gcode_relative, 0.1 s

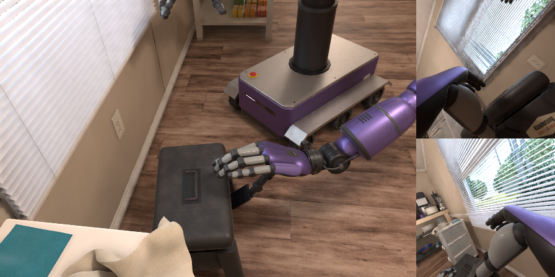R 617 -57 749, 41 79 -46, 91 -32 26, 168, tips 26 -18 216, 37 182 218, 7 183 219, -22 184 213, -49 181 180. L 801 386 341, 78 -32 -55, -46 31 -83, 168, tips 26 19 216, 37 -183 218, 7 -183 220, -22 -184 213, -49 -181 180. Camera 1264 979 1264, -38 -61 -69, -81 59 -8

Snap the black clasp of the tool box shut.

T1 G91 G1 X-0.1 Y0.0 Z0.0
T2 G91 G1 X8.1 Y-5.4 Z6.6
